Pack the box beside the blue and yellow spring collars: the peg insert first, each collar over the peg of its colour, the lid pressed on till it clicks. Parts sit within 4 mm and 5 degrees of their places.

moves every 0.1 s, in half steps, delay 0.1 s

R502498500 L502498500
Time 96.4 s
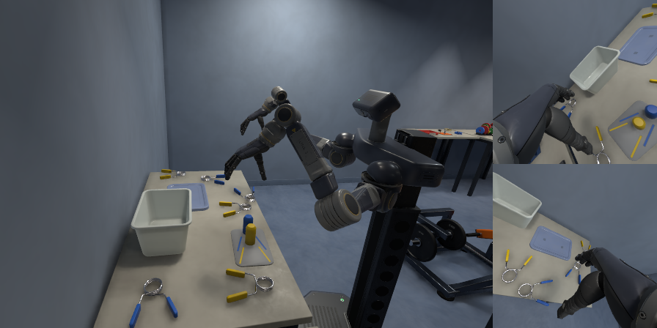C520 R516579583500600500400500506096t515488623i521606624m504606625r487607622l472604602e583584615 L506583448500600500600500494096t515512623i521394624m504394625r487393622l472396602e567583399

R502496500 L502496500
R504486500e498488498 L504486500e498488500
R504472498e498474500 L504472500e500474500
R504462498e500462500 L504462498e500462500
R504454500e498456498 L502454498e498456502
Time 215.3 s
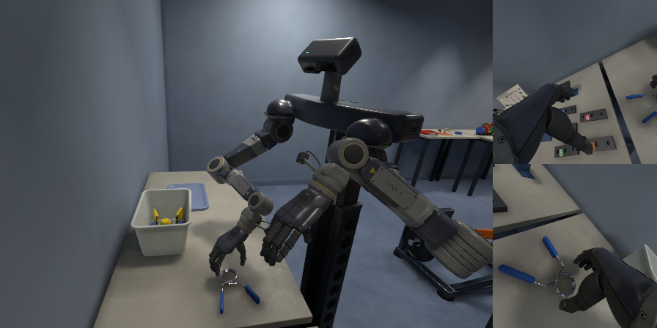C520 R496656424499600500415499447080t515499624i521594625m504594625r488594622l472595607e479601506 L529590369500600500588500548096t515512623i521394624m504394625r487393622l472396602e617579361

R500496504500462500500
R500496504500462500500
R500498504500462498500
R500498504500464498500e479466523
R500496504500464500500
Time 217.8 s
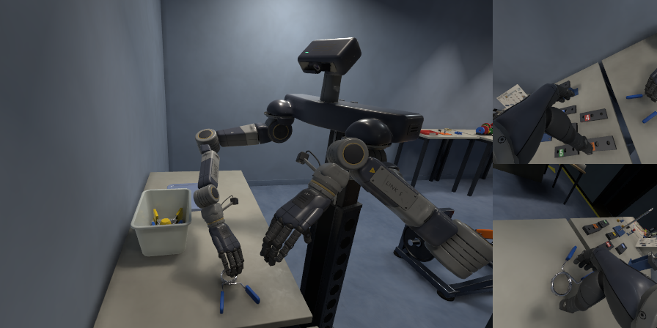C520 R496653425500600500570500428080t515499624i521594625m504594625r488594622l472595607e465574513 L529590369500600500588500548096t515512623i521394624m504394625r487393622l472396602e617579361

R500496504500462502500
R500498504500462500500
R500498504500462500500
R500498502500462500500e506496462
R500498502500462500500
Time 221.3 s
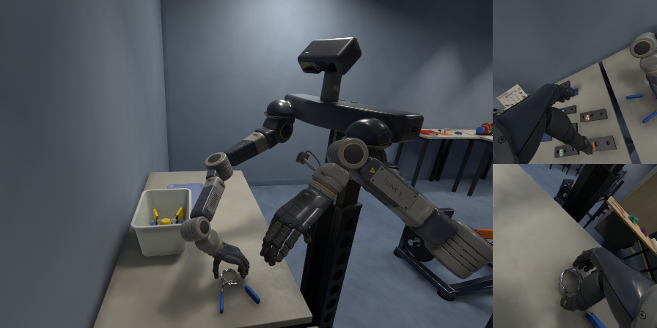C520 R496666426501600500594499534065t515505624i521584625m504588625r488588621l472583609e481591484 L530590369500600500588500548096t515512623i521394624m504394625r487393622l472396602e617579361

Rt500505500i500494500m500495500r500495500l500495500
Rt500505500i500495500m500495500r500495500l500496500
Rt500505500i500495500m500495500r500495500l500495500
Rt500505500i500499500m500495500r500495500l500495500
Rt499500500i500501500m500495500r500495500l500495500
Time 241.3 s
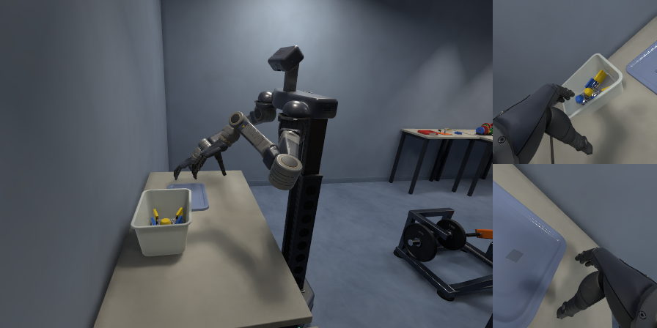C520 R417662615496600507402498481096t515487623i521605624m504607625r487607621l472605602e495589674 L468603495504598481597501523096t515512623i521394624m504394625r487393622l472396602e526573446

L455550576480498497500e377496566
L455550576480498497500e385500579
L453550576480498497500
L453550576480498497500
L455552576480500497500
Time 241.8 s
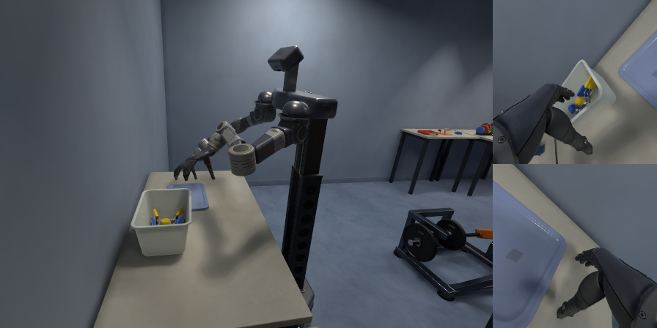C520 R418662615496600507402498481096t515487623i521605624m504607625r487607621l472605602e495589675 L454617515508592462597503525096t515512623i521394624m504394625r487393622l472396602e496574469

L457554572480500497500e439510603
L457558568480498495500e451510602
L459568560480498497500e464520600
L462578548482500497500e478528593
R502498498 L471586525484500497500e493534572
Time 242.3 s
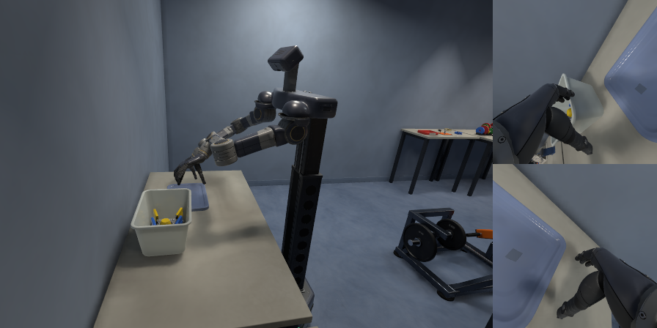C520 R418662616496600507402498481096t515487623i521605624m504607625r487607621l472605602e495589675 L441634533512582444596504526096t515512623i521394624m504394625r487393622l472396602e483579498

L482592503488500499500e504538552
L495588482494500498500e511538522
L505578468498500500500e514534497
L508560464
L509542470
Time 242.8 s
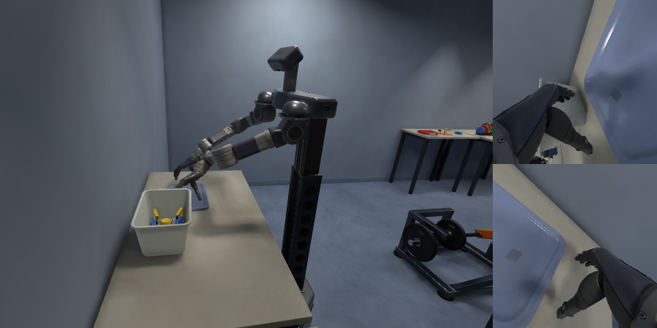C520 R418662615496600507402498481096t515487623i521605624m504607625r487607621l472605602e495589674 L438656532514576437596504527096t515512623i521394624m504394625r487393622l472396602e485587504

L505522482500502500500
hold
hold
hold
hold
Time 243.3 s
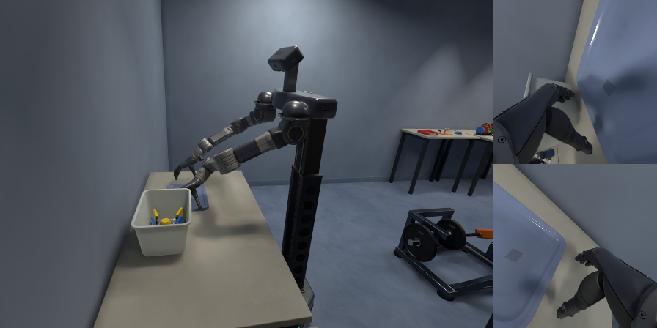C520 R417662615496600507402498481096t515487623i521605624m504607625r487607621l472605602e495589675 L439662528513576437596505526096t515512623i521394624m504394625r487393622l472396602e487590502

hold
R502498496
R502496496 L500498496
hold
hold
hold
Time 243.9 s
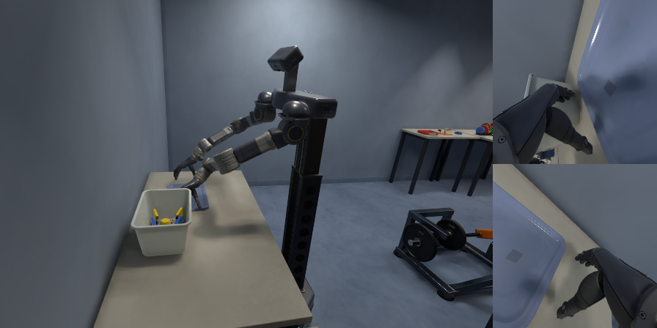C520 R417661615496600507402498481096t515487623i521605624m504607625r487607621l472605602e495589674 L439661528513576437596505526096t515512623i521394624m504394625r487393622l472396602e487590501

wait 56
R504520498 L504520498
R504538498 L504536498504500500500
R504530494 L502526502514498503500
R502512494 L500510506524498507500
R504502494 L500504508528500507500
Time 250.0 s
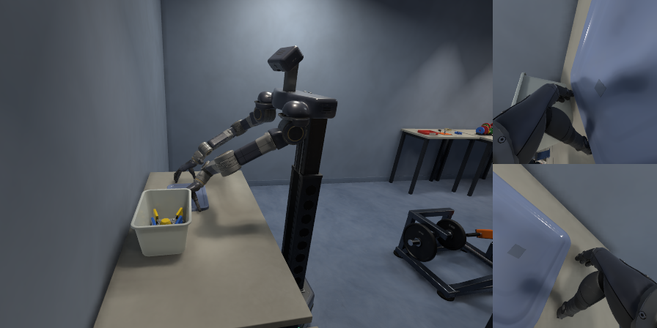C520 R418667615496600507402498481096t515487623i521605624m504607625r487607621l472605602e496592673 L439667528513579440596504527096t514512623i521394624m504394625r487393622l472396602e488592501

R504500492 L500500508530500509500e512498459
R504500492t501501501m500499501 L500498508530500509500
L498498506526500507500t502500500
R504500496 L500498506524500505500
R504502494 L500498506522500505500
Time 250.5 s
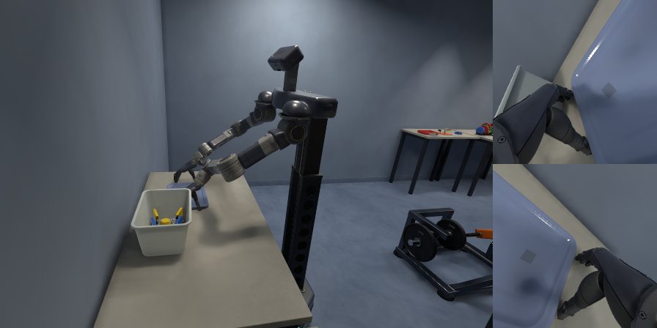C520 R418667613496600507402498481096t514487623i521605624m504607625r487607621l472605602e495593672 L438667531507593464596503528096t514512623i521394624m504394625r487393622l472396602e492593490

R504502494 L500498504520500505500
R504502494t503502501 L500498504520500505500
L500498504518500505500e511502479
R506502492 L500498504514500505500
Rt505502501m501499500 L500498506512500503500t503501500
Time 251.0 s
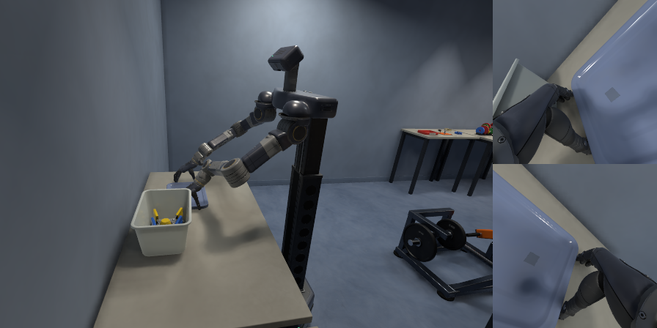C520 R418667613496600508402497481096t513487623i520606624m503607625r487607621l472605602e495593672 L437668533503598483596502528096t514512623i520394624m504394625r487393622l472396602e497594482

Ri502500500 L500500506510500502500t504501500i502500500
R506502492t506502501 L502498506508502502500t505501500
Rt507502501 L502498506506502502500t506500500i503500500
hold
R506498492t508502501i503500500 L502496508t507501500
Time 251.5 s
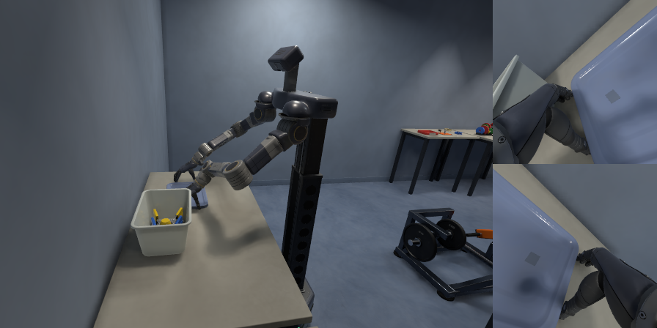C520 R418667613496600508402498481096t513488623i520606624m504607625r487607621l472605602e495593672 L437668534501600491596502529096t513512623i520395624m504394625r487393622l472396602e500595479

R506482494m501498501e492488502 L503482512i504499500
R504462500e492474510 L501460516t507501500
R504436504t508501500i503499500m499500500e495462518 L503436522t508501500
R506418508t508500500i503497500m499501499e497452524 L503420526
R507404512t509500500i503496501e497442526 L503406530
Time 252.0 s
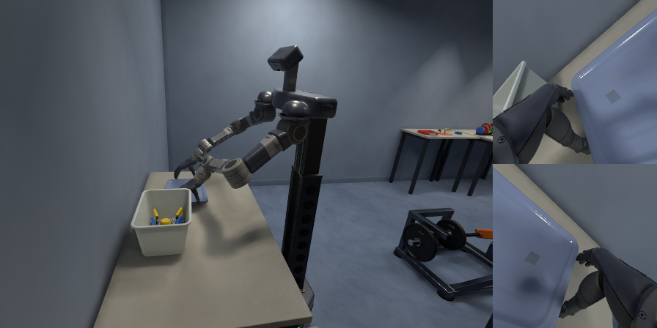C520 R418660615496600508402498481096t513489623i520606624m505605626r487607621l472605602e495588675 L437660535501600491596502529096t514511623i521394624m504394625r487393622l472396602e498593478

R506394510t509499500i503493503m500501500e497436524 L503396530t508500499
R506392496i503492503e493440516 L503392514i503500500
R507396474t509501500i502491503e478442503 L502396494t510500499
R507414440500500500500i502494501 L502416458t505498500i503500500
R506436408t509504501 L501438428502502500500t509497501e529468441
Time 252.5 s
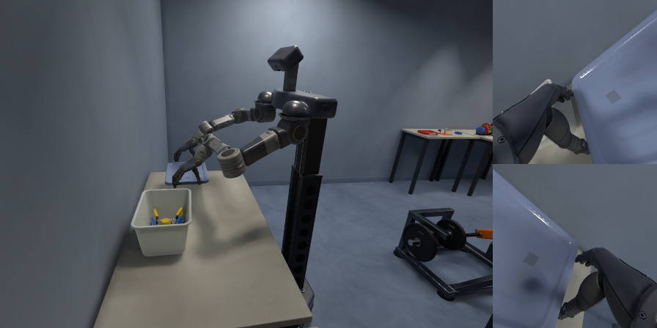C520 R418633618496600508402497481096t515486622i521600626m504607625r487607621l472605602e494572681 L437633538501600491596502529096t514512622i521394624m504394625r487393622l472396602e493582477

R505460390t510504501 L498462408t508497501e545476432
R507480382498500498500t510504501 L499482400500502500500t502498501e555484433
R507492382t510504501 L501494400t505498500i503501500e561492439
R507498382498502500500i502496502 L500500402t505499500e564498447
R507500384t508504501i502495502 L500502402t507499500e566496451
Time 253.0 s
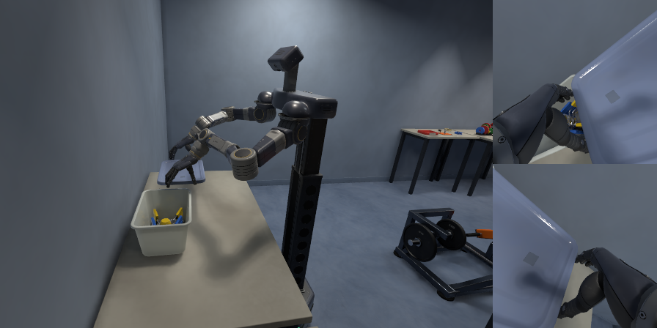C520 R418624589497600508402498482096t517488622i521599626m504607625r487607621l472605602e472570662 L436624509501600492596501528096t512509623i521393624m504394625r487393622l472396602e511576456

R507502382 L501504400500504500500i503502501e566500459
R507502382t507504501i502495501 L501502400i503504501e562498465
R507500382t506504501i502497501 L499502400t502499500i503506502e557494471
R507500384500502500500t505504501i502498500 L500504402t506499500i503508502e551494478
R507500384i502499500 L500504402500504502500i502509503e547496482
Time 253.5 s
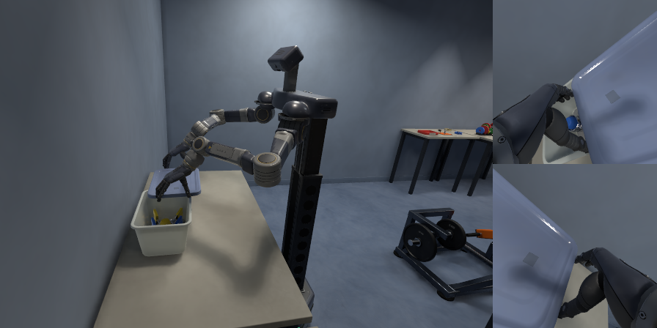C520 R418625562496600508401498483096t516488622i521598627m504607625r487607621l472605602e462571641 L436625482501600492596501527096t512509622i521395624m504394625r487393622l472396602e526575447

R507500386t505503500i502500500 L500502402i502510503e539496486
R507500388t505502500i502504499 L498502404t506498501i502509503e530496491
R505500392496500500500t504502500i502506498 L498502408i503507502e522494493
R505500398t502502500i502506498 L498502416t503497501i503504501
R506498416t505501500i502507497 L499500432i503502500
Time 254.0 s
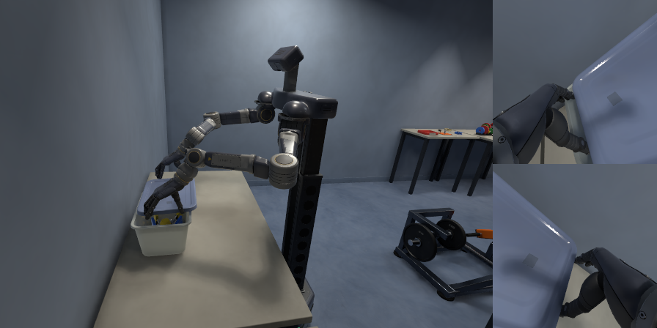C520 R418627533497600509401498484096t514490622i521598627m504607625r487607621l472605602e458571611 L435627453500600492596502526096t514511622i521402627m504394625r487393622l472396602e537574443

R507498436498500502500t501501500i503508497 L500500452500504500500t504497501i503501500
R506496462t506501501i503508497 L499500478i503501500
Rt503501501i503509497 Li503501500
Rt507500500
Rt507499500i503508497 Lt500498500
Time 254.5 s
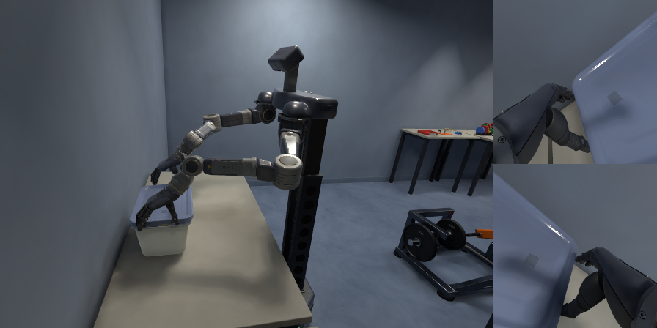C520 R418627519496600509401498485096t512493623i521603625m504607625r487607621l472605602e460571598 L435627439500600492597502526096t515509622i521401626m504394625r487393622l472396602e539574443

L501498512t499499500
Lt502500500i503503501
Li503504501
Li503505501
Lt503499500i503505501
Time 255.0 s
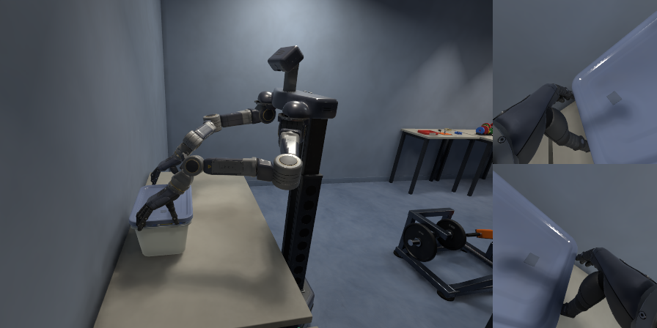C520 R418627519496600508401498485096t512493623i521606624m504607625r487607621l472605602e460571598 L435627439500600492596502526096t514509622i520402626m504394625r487393622l472396602e539574443

hold
Lt503499501i503504502
Lt504499501i503505502
Ri502505498 Lt503499501
Rt507499500 Lt504499501i504505501
Lt503499500i504503500
Li504501500
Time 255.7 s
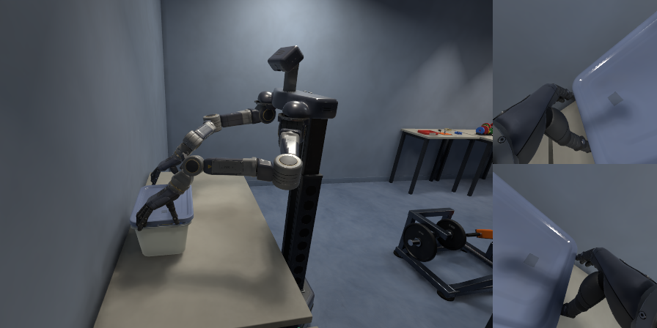C520 R418627519496600508401498485096t512493623i521607624m504607625r487607621l472605602e460571598 L435627439500600492597502526096t515510623i520404627m504394625r487393622l472396602e539574443

Lt501498500i504500500
Ri502503499 Lt504499500i504500500
Lt502499500
Lt504500500
Ri501502499 Lt503500500
Lt499499500
Lt503500500
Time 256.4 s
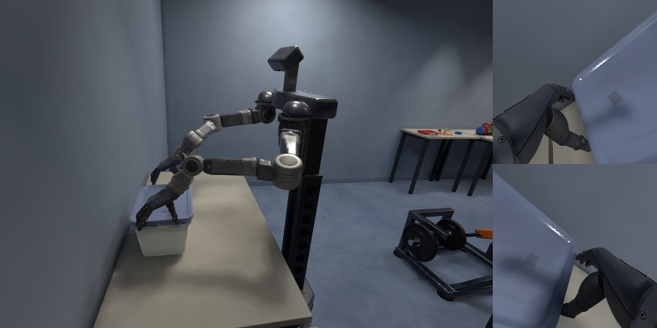C520 R418627519496600508401498485096t512493623i521606624m504607625r487607621l472605602e460571598 L435627439500600492597502526095t515508623i521401626m504394625r487393622l472396602e539574443

Lt502500500i503502501
Rt508499500i502502499 Lt504500500i503503501
Lt502500500
Lt504500500i503504501
Ri502501500 Lt502500500
Ri502499501 Lt504500500
Ri502497501 Lt502500500i502503501
Lt504500500
Ri502498501 Lt503500500i502501500
Ri502497501 Lt504500501
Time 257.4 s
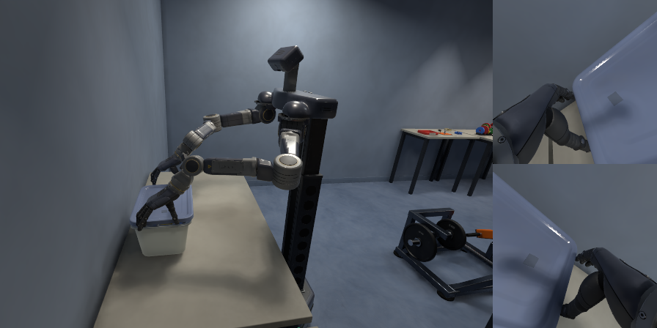C520 R418627519496600508401498485096t513492622i521603625m504607625r487607621l472605602e460571598 L435627439500600492597502526096t515509622i521402627m504394625r487393622l472396602e539574443

Li503500500
Li503499500
R508500498498502500500i502498501 L499504512t504499500
R510506500500504502500i502496501 L495512514502506502500t503500499i503501500
R510510500500504502500e503500488 L493518514502506504500t500500499i503501500
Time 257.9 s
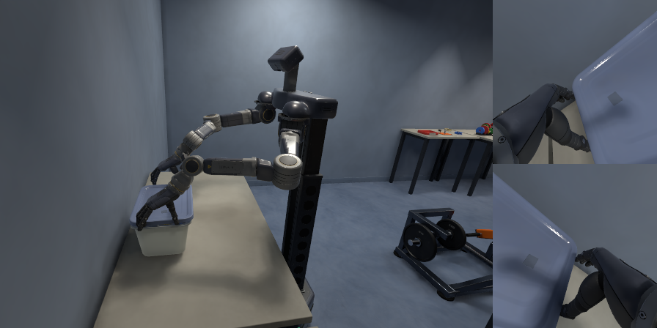C520 R418628520496600508401497486096t513491622i521602625m504607625r487607621l472605602e461571598 L435628439500600492597502525096t515508623i521401626m504394625r487393622l472396602e539575443

R508514498e504502490 L495520512t504500500
R506514496i501497501e504506490 L499518512500504500500i503503501
R506514496i501496502e504506490 L501516514t503500500
R506510496 L501512514t504501500
Ri502496501 Lt502500500
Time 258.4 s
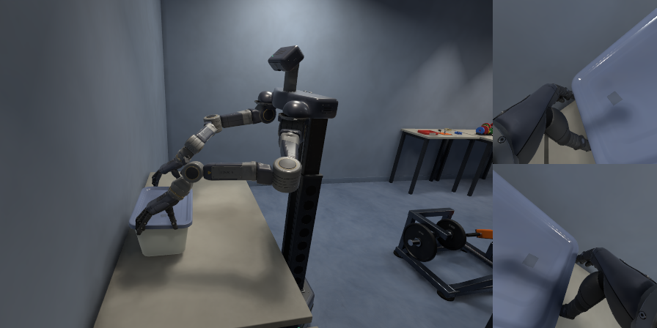C520 R419631520495599509401496487096t514491622i520600626m504607625r487607621l472605602e461572597 L434632440498600492597504524095t514508623i521401626m504394625r487393622l472396602e539577444

Ri502497501 Li503503501
Ri502498500 Lt504500500
Lt502500500
Ri502498500 Lt503500500i504502500
Ri503501500 Lt505500500
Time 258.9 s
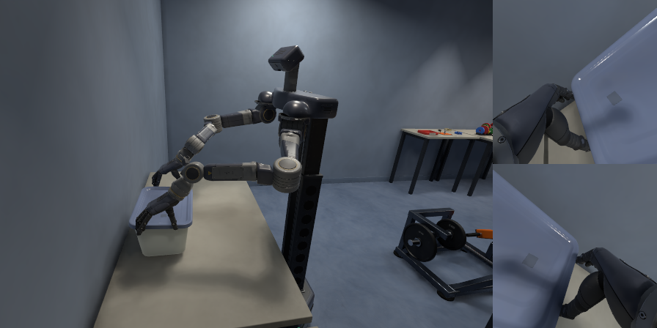C520 R419631520494599508401496487096t514491622i520598626m504607625r487607621l472605602e461572597 L434632440498600493597504524095t514508623i520401626m504394625r487393622l472396602e539578444

Ri503503499 Lt502500500i504502501
Ri503504499 Lt503500500i503504502
Ri503504499 Lt504500500
Ri503505498 Lt502500500i504503500
Lt505500500i504502500
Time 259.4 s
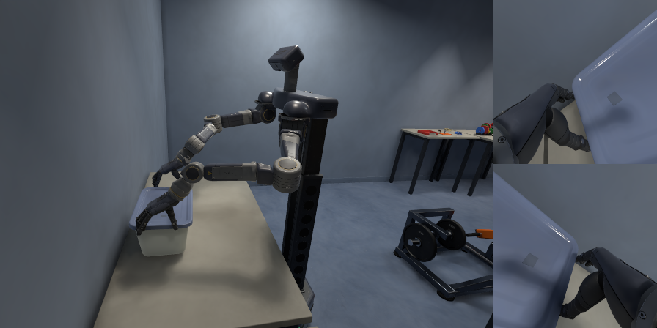C520 R419632520495599509401496487096t514492622i521602625m504607625r487607621l472605602e461572597 L434632440498600493597504524095t514508623i520402626m504394625r487393622l472396602e539578444

Ri502504498 Lt504500500i504499499
Ri502506498 Li504497499
Li504495498
Ri502507498 Lt502499500i505494498
Li505493498
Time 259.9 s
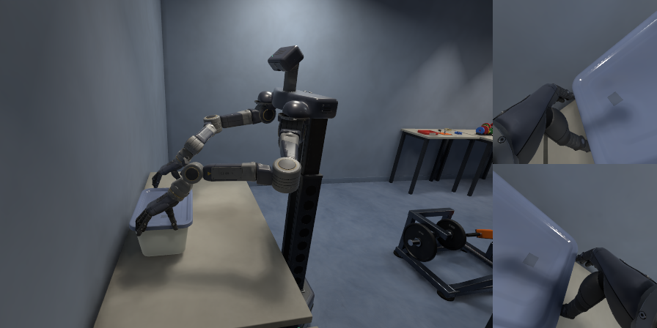C520 R419632520496600509401497487096t514492622i521605625m504607625r487607621l472605602e461572597 L434633440498600493597504524096t515508623i521401626m504394625r487393622l472396602e539578444

Ri502505498 Li505493497
Lt504501500i505493497
Li505493498
hold
Lt502502499i504494497
Ri502502499 Lt502502500i504494498
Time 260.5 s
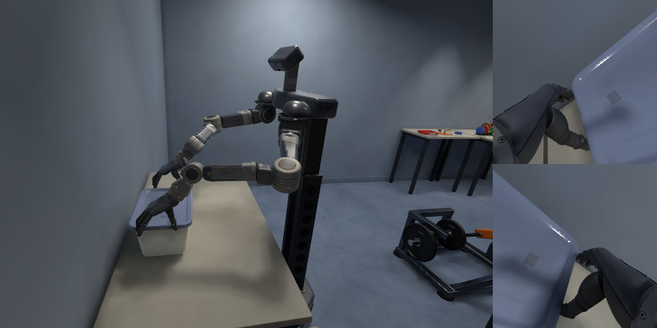C520 R419632520496599509401497487096t514492622i521607624m504607625r487607621l472605602e461572597 L434633440499600493597503524096t515507623i522396625m504394625r487393622l472396602e539578444

Ri502501499 Lt502502499
Ri502500500 Li504495498
Ri502499501 Lt505503499
Ri502498501
Ri502497501 Lt504502500
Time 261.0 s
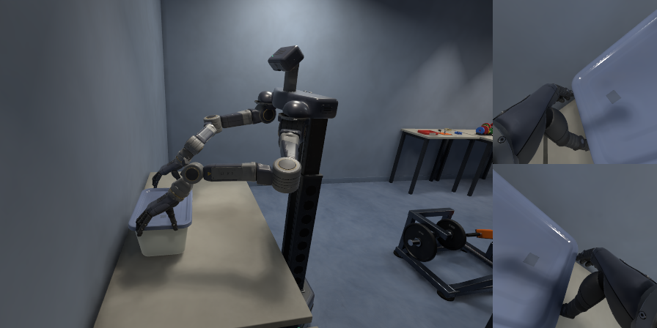C520 R419632520496600509401497487096t514492622i521605624m504607625r487607621l472605602e461572597 L434633440499600493597503524096t514508623i522394624m504394625r487393622l472396602e539578444

Ri502497501 Lt504501500
Ri502497501 Lt502501500i503495498
Lt504501500
Ri502497501 Lt503501500
Ri502497501 Lt505502499
Rt506500501
Ri502497501
Lt503502500
R504500500i502497501 L502498506500500500500t504502500
R500502508498496498500 L508498494500498498500
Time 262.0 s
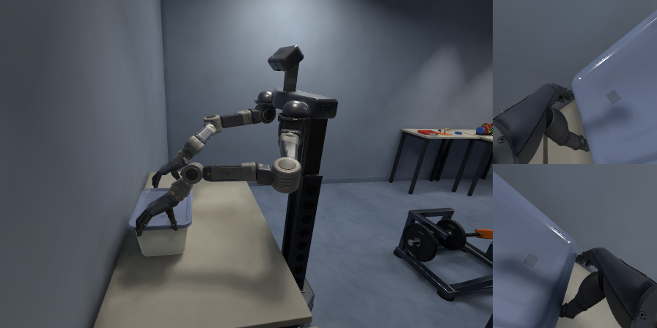C520 R419632520495599509401496487096t514490623i521601626m504607625r487607621l472605602e461572598 L434633440498600493597503523096t514508623i521394624m504394625r487393622l472396602e539578444

R497500514498496496500 L509496486
R497494516t503501500 L507490486498500498500t498501499i500498499e498486496
R499480514t498499500i499504499 L506480492498500498500t497502500i498501500
R502464506t496497500i499507498 L504464500t496502500i497501500
R504460496i499506498 L500460508t500503501
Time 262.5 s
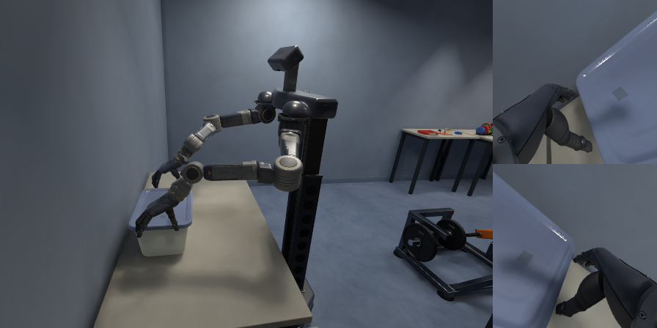C520 R418630523497600508401498486096t518490623i522601626m504607625r487607621l472605602e460571601 L435630436500600492597502524096t515510623i522396625m504394625r487393622l472396602e540574443

R505470488i499503499 L499472518i499497499
R505488480 L497488526t503501500
R507500474 L495500530t501500500
R505510478 L497510526
R503518488 L499518518t499500500
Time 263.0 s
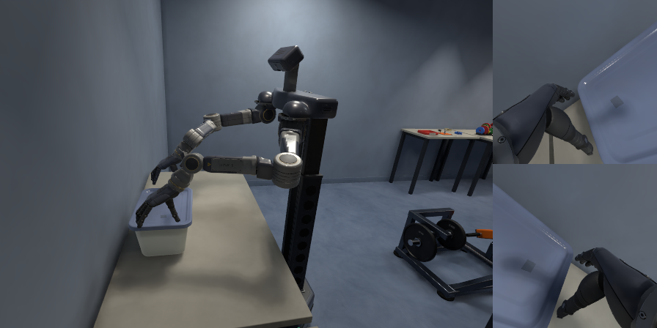C520 R419625518497600508401498486096t516488623i521605624m504607625r487607621l472605602e461570596 L434625441500600492597502524096t516513623i521395624m504394625r487393622l472396602e538573443

R504520498e504504492 L500520510
R504522502 L502522506e494506502
R502522502 L502522504
R502526504 L502524502
R502532504 L502530500t501498501
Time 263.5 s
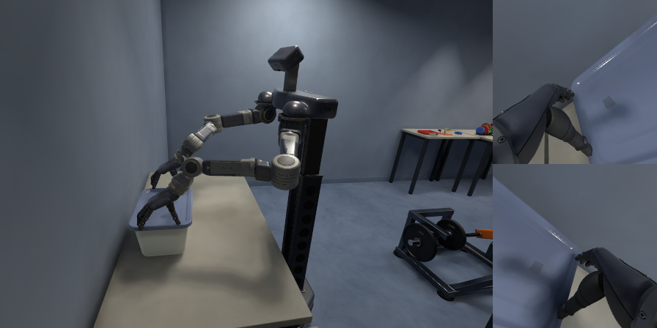C520 R419629516497600507401498486096t515487623i521606624m504607625r487607621l472605602e462571594 L434630443500600492597502524096t514513622i520394624m504394625r487393622l472396602e537575443

R504538504 L502534500t502498501i501500500
R504540504 L504536500t503497501
Ri501500500 L504536498i502500500
Rt501502501 Lt505495502
Li503500500
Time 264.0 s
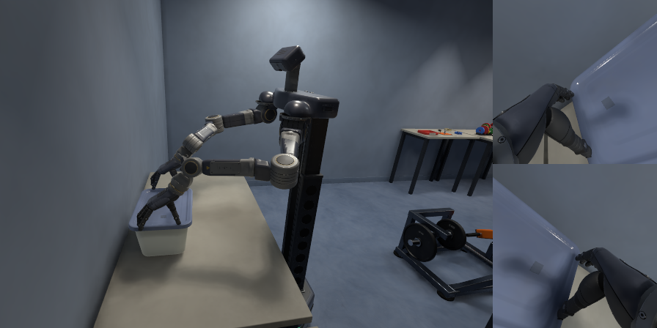C520 R419630516498600506401499486096t514487623i520606624m504607625r487607621l472605602e462572593 L433630444500600492597502524096t512516621i520394624m504394625r487393622l472396602e536576444

Rt502503501i502500500 Lt506493503
hold
Lt506492503i503500500
R504528504 L504526498t507492503
R504510504t503503501 L504508500
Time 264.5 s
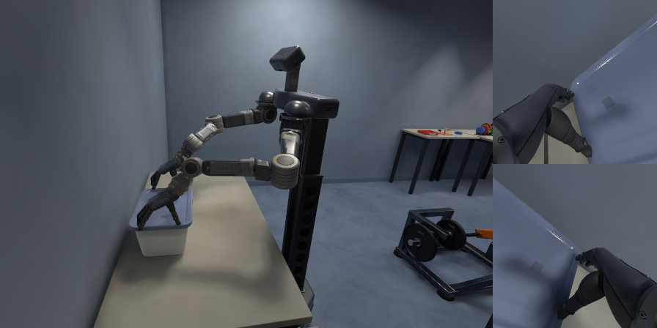C520 R419630516498600507401499486096t514487623i521606624m504607625r487607621l472605602e462572593 L434630443501600492597501524096t514514622i521394624m504394625r487393622l472396602e536576444

R502484506t503503501 L506482498t506492503
R506452510t504502501e491472514 L508448496i502500500e514472491
R513428523t501501501e485462527 L519426487t501497501i500498499e520460489
R522426545t498498500i499502500e484468543 L537426476t497504499i499497499
R522440551e486476549 L541440470t496505498i498497499
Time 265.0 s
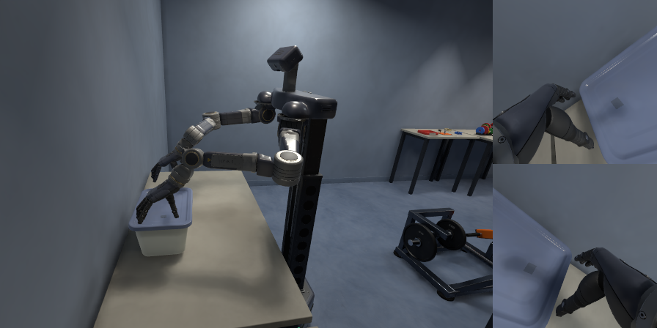C520 R420619519497600508401498486096t518490624i522604625m504607625r487607621l472605602e460567597 L436620440500600492597502524096t519507625i523398625m504394625r487393622l472396602e539570442

R518458543 L533456470t497505498
R509476530 L519476479t498502499
L508492492
R500498504 L502498500
hold
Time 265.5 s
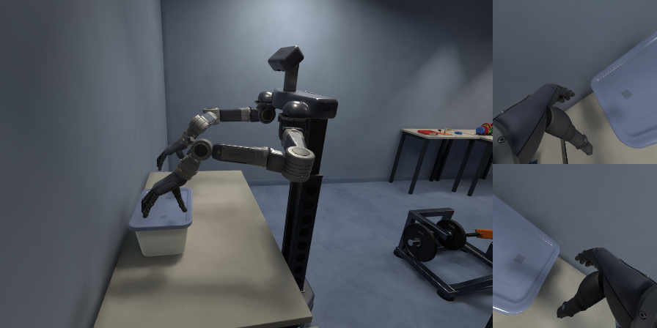C520 R423611527497600508401498486096t516488623i521606624m504607625r487607621l472605602e458563606 L442611434500600492597502524096t515512623i521395624m504394625r487393622l472396602e546566440

hold
hold
R502500504
R500502506 L500500506
L500500508
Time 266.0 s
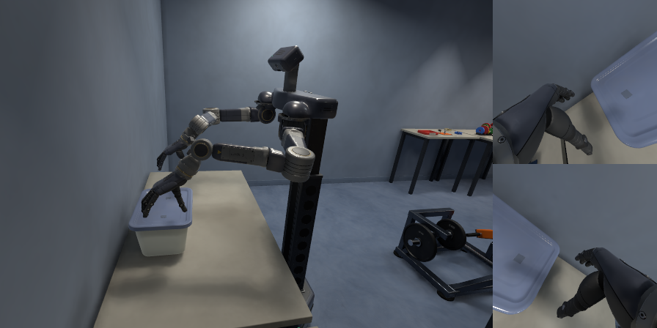C520 R423611527497600508401498486096t516488623i521606624m504607625r487607621l472605602e458563606 L442611435500600492597502524096t515512623i521395624m504394625r487393622l472396602e546566440

R502500504
hold
hold
hold
L502498502
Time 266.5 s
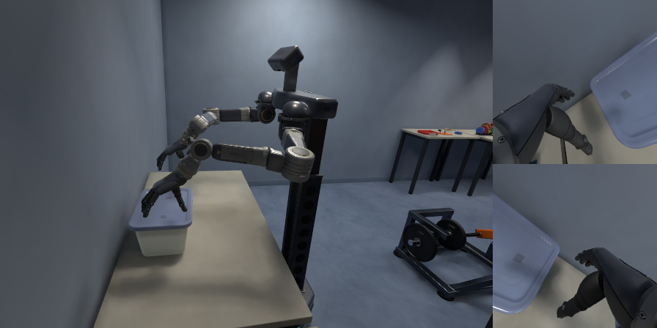C520 R423611528497600508401498486096t516488623i521606624m504607625r487607621l472605602e457563607 L442611435500600492597502524096t515512623i521395624m504394625r487393622l472396602e546566440

hold
hold
hold
hold
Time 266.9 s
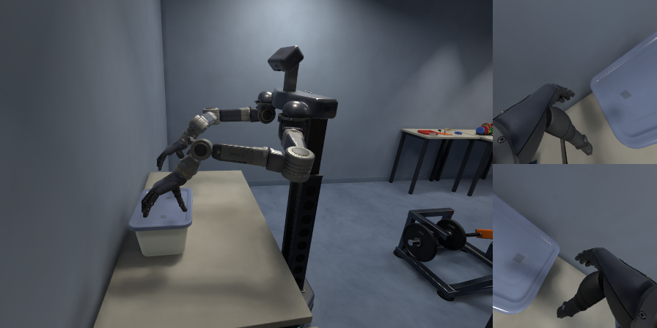C520 R423611527497600508401498486096t516488623i521606624m504607625r487607621l472605602e457563607 L442611435500600492597502524096t515512623i521395624m504394625r487393622l472396602e546566440

hold
hold
hold
hold
hold
hold
R502498504
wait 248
done
